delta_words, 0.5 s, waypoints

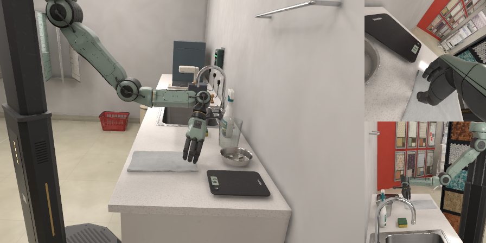R 78 500 996, -15 99 -2, -14 -5 -99, 46, tips 19 24 148, 27 89 150, 5 88 150, -16 89 146. Camera 543, 2 32 95, 100 -5 0

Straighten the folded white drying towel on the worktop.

R left 3 down 1 near 9 tipaway 4 ccw 6 tipright 7 open 9t500497500i500504500m500504500r500504500
